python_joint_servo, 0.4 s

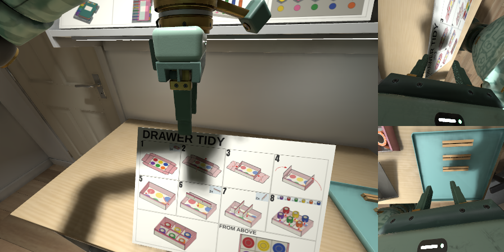R joints 127 81 -92 98 -137 138 -45, 461 -493 973, 1 0 -100, 17 -99 0, 44. L joints 145 22 -84 98 -98 128 -51, 416 59 1127, 2 -2 -100, -100 -5 -1, 60. Torso joints 185. Base. Camera 226 18 1236, 82 17 -55, 21 -98 0
right.servo_j([2.225, 1.422, -1.609, 1.705, -2.383, 2.406, -0.788])
right.gripper.move(0.044)
left.servo_j([2.524, 0.388, -1.473, 1.702, -1.702, 2.237, -0.891])
left.gripper.move(0.060)
torso.move(0.185)
base.move(0.000, 0.000, 0.000)

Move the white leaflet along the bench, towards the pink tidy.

left.servo_j([2.555, 0.533, -1.453, 1.841, -1.669, 2.284, -0.904])
